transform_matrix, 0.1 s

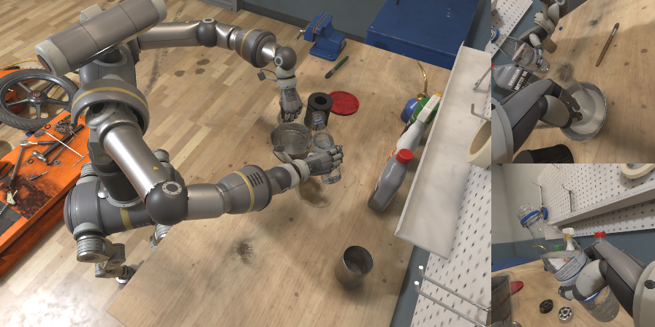R 723 -350 150, 59 64 -49, 80 -39 46, 50, tips 14 13 104, 17 82 106, 3 71 105, -11 73 102, -24 75 92. L 665 -149 104, -1 12 -99, -5 99 12, 0, tips 13 -32 104, 17 -48 105, 3 -42 106, -11 -40 102, -23 -41 91. Camera 337 -891 919, 15 58 -80, 97 -25 0
right matrix: -0.105 0.802 0.588 0.723 0.659 -0.387 0.645 -0.350 0.745 0.455 -0.488 0.150; gripper: 0.050; thumb: 0.014 0.013 0.104; index: 0.017 0.082 0.106; middle: 0.003 0.071 0.105; ring: -0.011 0.073 0.102; little: -0.024 0.075 0.092
left matrix: -0.999 -0.054 -0.006 0.665 -0.054 0.991 0.120 -0.149 -0.001 0.120 -0.993 0.104; gripper: 0.000; thumb: 0.013 -0.032 0.104; index: 0.017 -0.048 0.105; middle: 0.003 -0.042 0.106; ring: -0.011 -0.040 0.102; little: -0.023 -0.041 0.091

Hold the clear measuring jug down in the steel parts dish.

right matrix: -0.160 0.810 0.564 0.743 0.738 -0.281 0.613 -0.325 0.655 0.514 -0.553 0.151; gripper: 0.035; thumb: 0.013 0.029 0.102; index: 0.018 0.078 0.107; middle: 0.003 0.067 0.105; ring: -0.010 0.073 0.102; little: -0.023 0.074 0.092
left matrix: -0.999 -0.054 -0.006 0.664 -0.054 0.991 0.120 -0.148 0.000 0.120 -0.993 0.104; thumb: 0.012 -0.043 0.100; index: 0.017 -0.043 0.104; middle: 0.004 -0.039 0.104; ring: -0.010 -0.039 0.102; little: -0.024 -0.042 0.092
